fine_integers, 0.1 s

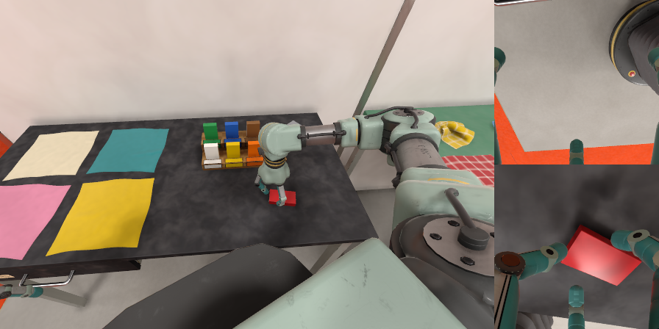R 413 -309 842, -3 -4 -100, -58 -82 5, 59, tips 0 -20 147, 41 23 147, -41 23 147. L 378 379 951, 0 0 -100, 0 -100 0, 142, tips 0 82 147, 71 -41 147, -71 -41 147. Base. Head -28 49. Camera 94 -37 1450, 58 -31 -75, -48 -88 0
41329,-30887,84224,29508,-9386,-303,5938,0,-1952,14697,4051,2336,14697,-4063,2320,14680,37799,37910,95138,31373,10,27,14210,0,8201,14657,7110,-4105,14652,-7108,-4106,14653,0,0,0,-4967,8495

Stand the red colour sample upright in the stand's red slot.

41333,-30824,83007,29434,-9369,-329,5944,0,-2026,14677,4070,2288,14670,-4065,2331,14673,37791,37902,95139,31377,8,24,14210,0,8202,14656,7110,-4105,14652,-7109,-4106,14652,0,-1,0,-4957,8492
